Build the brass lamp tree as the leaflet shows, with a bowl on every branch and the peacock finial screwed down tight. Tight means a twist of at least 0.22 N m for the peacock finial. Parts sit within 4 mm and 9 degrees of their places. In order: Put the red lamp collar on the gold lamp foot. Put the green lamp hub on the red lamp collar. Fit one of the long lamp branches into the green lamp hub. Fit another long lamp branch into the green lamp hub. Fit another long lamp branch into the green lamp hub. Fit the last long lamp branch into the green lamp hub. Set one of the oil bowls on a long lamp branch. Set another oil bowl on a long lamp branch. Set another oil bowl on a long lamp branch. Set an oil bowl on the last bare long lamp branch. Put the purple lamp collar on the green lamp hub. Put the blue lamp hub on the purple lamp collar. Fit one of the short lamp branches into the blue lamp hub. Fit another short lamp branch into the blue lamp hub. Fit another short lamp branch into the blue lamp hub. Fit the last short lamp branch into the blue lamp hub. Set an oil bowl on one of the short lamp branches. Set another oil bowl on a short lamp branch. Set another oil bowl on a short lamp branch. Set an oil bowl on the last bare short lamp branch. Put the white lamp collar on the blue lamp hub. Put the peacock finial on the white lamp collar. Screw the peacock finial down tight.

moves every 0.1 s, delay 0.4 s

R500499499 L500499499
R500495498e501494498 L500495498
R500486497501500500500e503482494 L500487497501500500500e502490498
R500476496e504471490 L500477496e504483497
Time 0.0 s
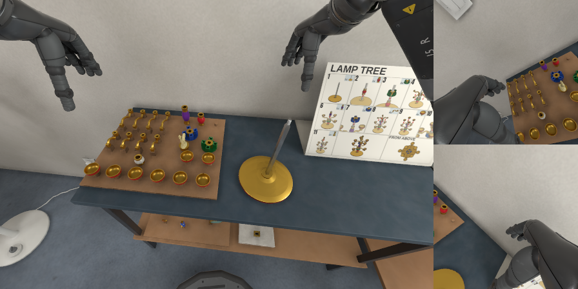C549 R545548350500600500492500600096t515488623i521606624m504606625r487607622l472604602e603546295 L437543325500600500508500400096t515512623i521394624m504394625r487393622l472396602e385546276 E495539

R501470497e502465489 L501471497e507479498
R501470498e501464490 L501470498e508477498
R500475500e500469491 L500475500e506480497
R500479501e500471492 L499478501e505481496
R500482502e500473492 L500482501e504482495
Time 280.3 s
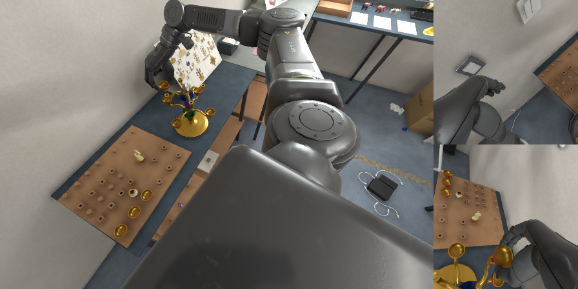C557 R450606386499600500412499453035t514521624i524570625m507571625r490543556l478542551e537551363 L372537248521597485579474445096t515512623i521394624m504394625r487393622l472396602e384533180 E445557

R500503499
R501503498t502520495i498490498
R501502498
hold
R500499499
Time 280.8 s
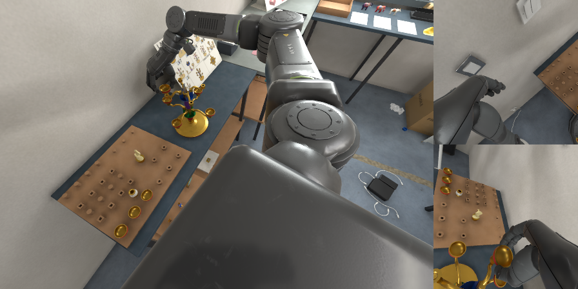C557 R450610386499600500412499453035t514521624i524570625m507571625r490543556l478542551e537553363 L372537248521597485579474445096t515512623i521394624m504394625r487393622l472396602e384533180 E445557

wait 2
R501500498
R502502497t503520495
R502504496
R502504496t502515497i499492498m500492498
R501502497t500505499i500497499m500497499
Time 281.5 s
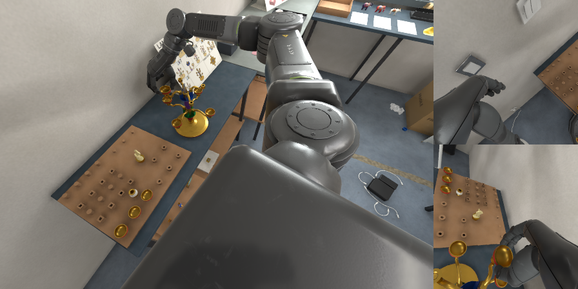C557 R450611386499600500412499453035t514521624i524571625m507571625r490543556l478542551e537553363 L372537248521597485579474445096t515512623i521394624m504394625r487393622l472396602e384533180 E445557

Rt499500500i500501500m500501500
Rt499499500i500501500m500501500
Rt499499500i500502500m500502500
Rt500498500i500502500m500502500
Rt500495500i500506500m500506500r500499501l500499501
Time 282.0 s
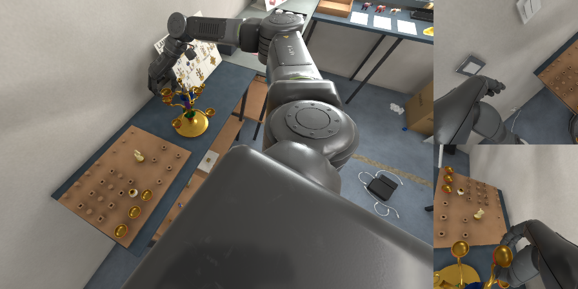C557 R450613385499600500412499453036t515520624i524571625m507572625r490543556l478542551e537554362 L372537248521597485579474445096t515512623i521394624m504394625r487393622l472396602e384533180 E445557

Rt500494500i500507500m500506500r500500503l501497503
Rt500496500r500499504l501497504
Rr500497505l501499505
Rr500498506l500500503
Rl500500502
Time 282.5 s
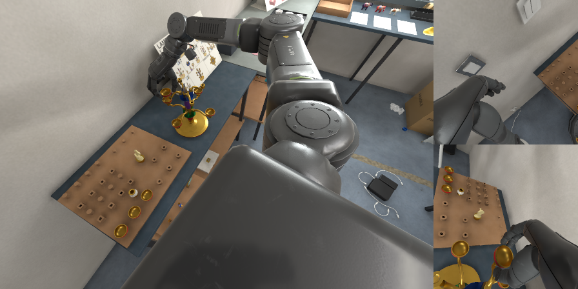C557 R450613385499600500412499453046t515516624i524577625m507577625r490543557l478541551e537554362 L372537248521597485579474445096t515512623i521394624m504394625r487393622l472396602e384533180 E445557

Rr500500502l500500502
Rr500500502
R500497499l501500502
R500491499
R500484498
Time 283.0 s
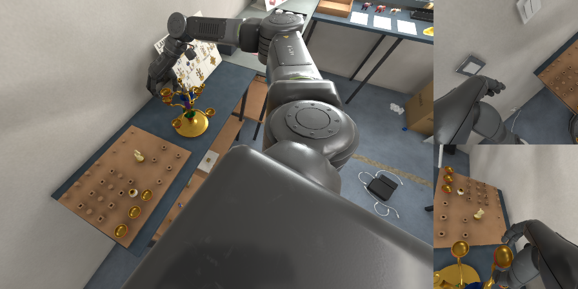C557 R450613385499600500412499453052t515513624i524580625m507580625r490540565l478539558e537554362 L372537248521597485579474445096t515512623i521394624m504394625r487393622l472396602e384533180 E445557

R500481495
R499483490500499500500t500499500i500501500m499501500
R497493481499498500500e502496500
R494504473500497500500m500501500e501499500
R491515463500494500500e499503500
R488521455500492500500e497504500
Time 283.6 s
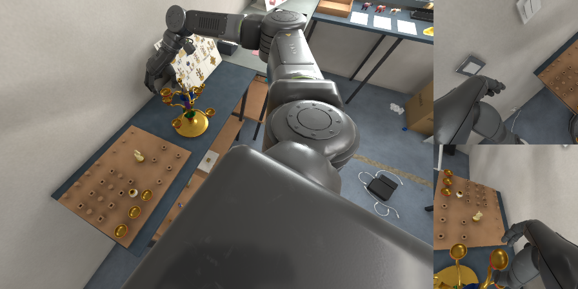C557 R450608384499600500412499453052t515513624i524580625m507580625r490540566l479539559e538553362 L372537248521597485579474445096t515512623i521394624m504394625r487393622l472396602e384533180 E445557

R486525446500489500500
R485526440500487500500
R485528436500484500500
R485528437500484500500
R485529437500483500500e470514499
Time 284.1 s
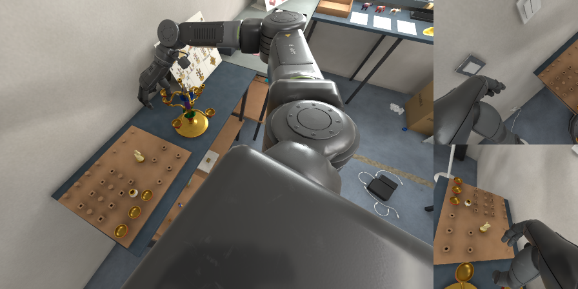C557 R446613368499600499416499445054t514512624i524581625m507581625r490540566l479539559e538553362 L372538248521597485579474445096t515512623i521394624m504394625r487393622l472396602e383533180 E445557

R484529437500483500500e465513498
R484528437500484500500e462514496
R485529438500485500500e461518493
R486527441500487500500e461517491
R487525446501490501500
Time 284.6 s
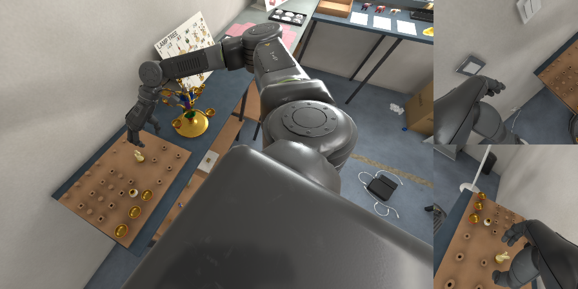C557 R438628338500600499434499425054t514512624i524581625m507581625r490540566l479539559e528559363 L372538248521597485579474445096t515512623i521394624m504394625r487393622l472396602e384533180 E445557

R491524456500493501500
R495522467500496501500
R500520481500498500500
R503516490
R503510497
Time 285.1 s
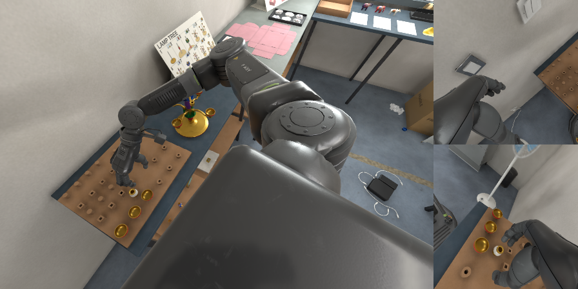C557 R431641309500600500453500412054t514512624i524581625m507581625r490540566l479539559e509566359 L372537248521597485579474445096t515512623i521394624m504394625r487393622l472396602e384533180 E445557

hold
hold
R501499500
hold
hold
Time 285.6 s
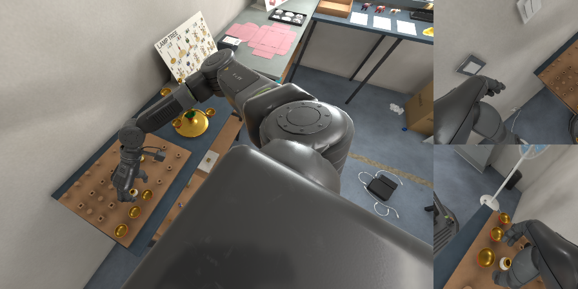C557 R431650302500600500455500411054t514512624i524581625m507581625r490540566l479539559e504572356 L372537248521597485579474445096t515512623i521394624m504394625r487393622l472396602e384533180 E445557

hold
R502499501
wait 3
R505506497
R509513495
R511521495
R508523497t501503500i499497500m500497500e500510496
R505522498t501505500i499495500m500495500
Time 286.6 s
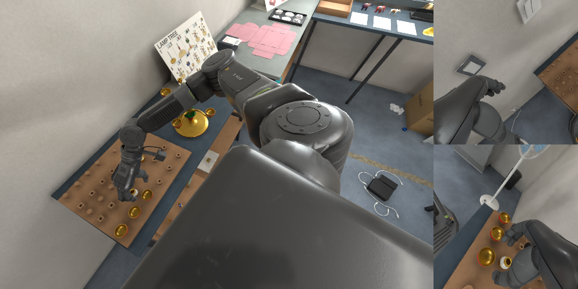C557 R431650302500600500455500411054t514512624i524581625m507581625r490540566l479539559e504572356 L372537248521597485579474445096t515512623i521394624m504394625r487393622l472396602e384533180 E445557

R502515498t500505500i500495500m500495500
R501508499t500504500i500495500m500495500
Rt500504500i500495500m500495500
Rt500504500i500495500m500495500
Rt500504500i500495500m500495500
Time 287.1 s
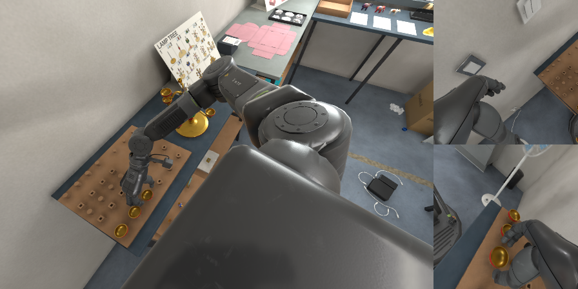C557 R434659301500600500455500411049t515515624i523578625m507579625r490540566l479539559e505577355 L372537248521597485579474445096t515512623i521394624m504394625r487393622l472396602e384533180 E445557

Rt500500499i500499500m500499500
Rt500508498i500497499m500496498r500500499
Rt501516497i499494498m499493497r500500497l500500498
R501498500t502521496i499491498m499490497
R501493500r500500497l501500497
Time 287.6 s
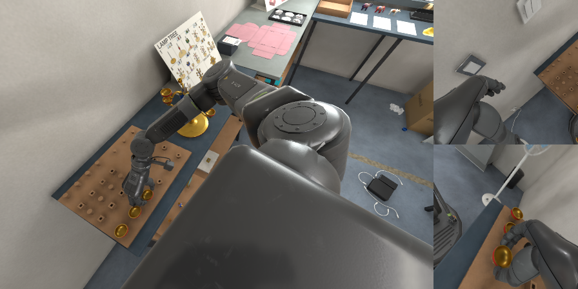C557 R435662300500600500455500411038t515519625i524572626m507572626r490540566l479539559e505578354 L372538248521597485579474445096t515512623i521394624m504394625r487393622l472396602e384533180 E445557

R501487500i499490498m500490497r500500497
R501483500t501513498i499493499m500492498r500500497l501501498
R501481500r500500497l500500498
R501479499r500500497l500500498
R500479500m500493498l500500498
